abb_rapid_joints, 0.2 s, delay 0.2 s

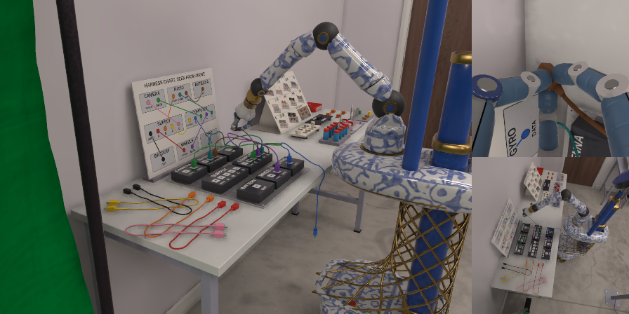R joints -18 40 -11 96 -42 17 -100, 685 32 898, 56 -21 -81, -68 45 -58, 7, tips 0 -7 143, 11 4 146, -14 5 146. Torso joints 509. Base. Camera -193 1474 1375, 49 -80 -34, -85 -52 0
MoveAbsJ [-17.9,39.8,-11.0,96.5,-42.2,16.8,-99.5], vmax, fine, tool0;
g_MoveTo 6.6;
Set_thumb [0.0,-7.3,143.1];
Set_index [11.2,4.1,146.0];
Set_middle [-13.9,4.9,145.8];
Set_torso [509.1];
Set_base [0.0,0.0,0.0];

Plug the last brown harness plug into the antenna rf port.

MoveAbsJ [6.1,40.1,18.8,80.9,-18.9,43.0,-121.0], vmax, fine, tool0;
g_MoveTo 0.0;
Set_thumb [0.0,0.6,139.3];
Set_index [-12.8,-3.9,131.0];
Set_middle [8.6,-3.8,132.0];
